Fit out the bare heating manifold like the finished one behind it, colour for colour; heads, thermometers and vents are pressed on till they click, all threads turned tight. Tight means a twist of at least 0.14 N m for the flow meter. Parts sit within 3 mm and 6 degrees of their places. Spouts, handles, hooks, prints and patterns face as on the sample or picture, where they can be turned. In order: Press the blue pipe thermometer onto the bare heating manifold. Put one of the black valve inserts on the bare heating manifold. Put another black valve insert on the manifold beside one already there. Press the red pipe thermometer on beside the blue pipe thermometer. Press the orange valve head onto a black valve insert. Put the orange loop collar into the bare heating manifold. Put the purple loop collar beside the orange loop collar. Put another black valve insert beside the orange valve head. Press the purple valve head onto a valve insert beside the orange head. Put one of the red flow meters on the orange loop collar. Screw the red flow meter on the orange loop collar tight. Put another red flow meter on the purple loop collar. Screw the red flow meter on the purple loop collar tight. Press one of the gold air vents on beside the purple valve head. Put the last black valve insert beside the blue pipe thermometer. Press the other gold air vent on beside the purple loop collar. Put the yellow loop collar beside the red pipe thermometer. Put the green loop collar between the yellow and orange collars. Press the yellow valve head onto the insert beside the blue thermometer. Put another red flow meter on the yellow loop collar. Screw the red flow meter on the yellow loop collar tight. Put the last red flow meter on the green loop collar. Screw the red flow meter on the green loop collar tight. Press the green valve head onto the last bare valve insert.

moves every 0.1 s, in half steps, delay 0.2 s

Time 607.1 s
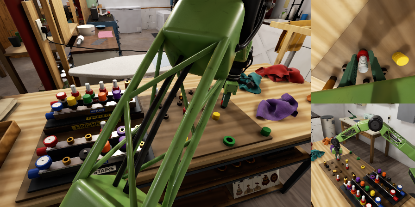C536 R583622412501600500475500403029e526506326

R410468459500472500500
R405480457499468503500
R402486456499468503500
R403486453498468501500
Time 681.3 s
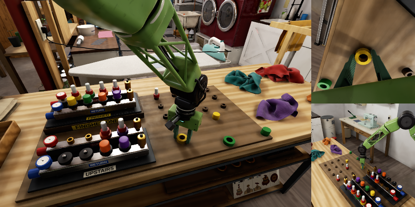C536 R525627359501600500413501549041e471488290

R491452499500504500500
R480424497500508500500
R457412494500512500500
R434418492498514501500
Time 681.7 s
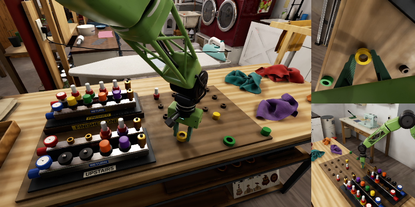C536 R525622359501600500414501550041e469485288

R416434489498514501500
R404450487498514501500
R398462487500514500500
R393472487501514502500
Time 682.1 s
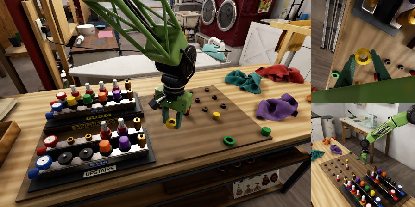C536 R509603357501600499420501560041e453471279

R391480486499514503500
R391482486499514503500
R389484487500516500500
R390484484500516500500
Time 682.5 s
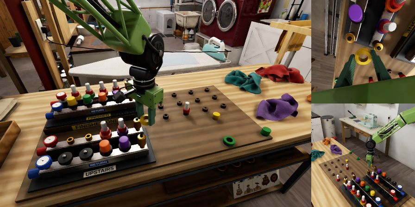C536 R489598354500600499426501567041e442465275

R389484487499514503500
R391484486499514503500
R391486486500514500500
R389490487500514500500
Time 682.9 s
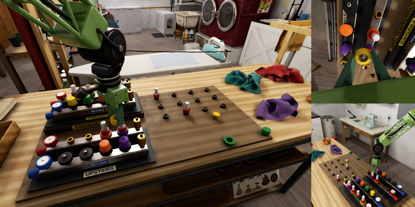C536 R465594351500600499434501575041e428458269

R389500487499514503500
R393516487499514503500
R409542489501514502500
R430562492501512502500
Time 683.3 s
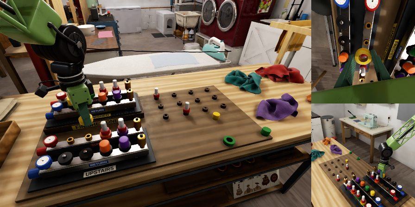C536 R438593348500600499443501582041e413453265

R462566496
R486554497498502501500
R497534499
R500516500
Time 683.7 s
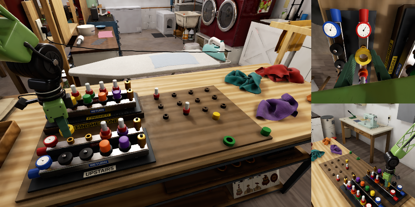C536 R425605346499600499449500586041e411457272

R500504500
R500502500
hold
hold
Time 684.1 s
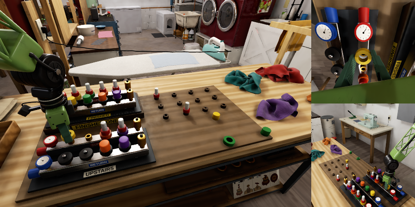C536 R425609346499600499449501586041e411457273

hold
R500506500502500499500
R500512500
R500514500
R501514502
